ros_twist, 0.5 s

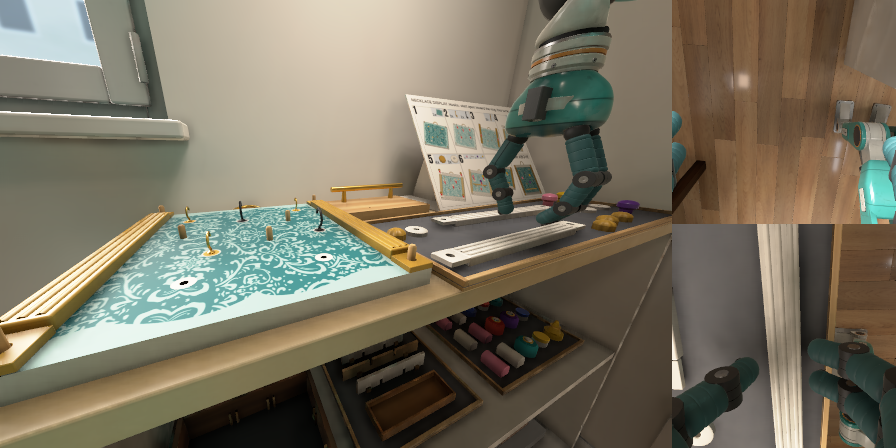R 343 -377 858, 0 0 -100, -100 -4 0, 32, tips 0 -25 146, 12 24 147, -12 24 146. L 330 396 955, -2 8 -100, 2 -100 -8, 126, tips 0 75 145, 12 -74 147, -12 -74 147. Base. Head -23 17. Camera 178 -36 923, 88 -37 -30, -39 -92 0

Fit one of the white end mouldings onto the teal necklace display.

right_twist: {linear: {x: -0.001, y: -0.007, z: -0.064}, angular: {x: 0.00, y: 0.00, z: 0.00}}
right_gripper: {position: 0.032}
right_thumb: {thumb_x: 0.000, thumb_y: 0.000, thumb_z: 0.000}
right_index: {index_x: 0.000, index_y: 0.000, index_z: 0.000}
right_middle: {middle_x: 0.000, middle_y: 0.000, middle_z: 0.000}
left_twist: {linear: {x: 0.000, y: 0.000, z: 0.000}, angular: {x: 0.00, y: 0.00, z: 0.00}}
left_gripper: {position: 0.126}
left_thumb: {thumb_x: 0.000, thumb_y: 0.000, thumb_z: 0.000}
left_index: {index_x: 0.000, index_y: 0.000, index_z: 0.000}
left_middle: {middle_x: 0.000, middle_y: 0.000, middle_z: 0.000}
cmd_vel: {linear: {x: 0.000, y: 0.000}, angular: {z: 0.000}}
head: {pan: 0.00, tilt: 0.00}
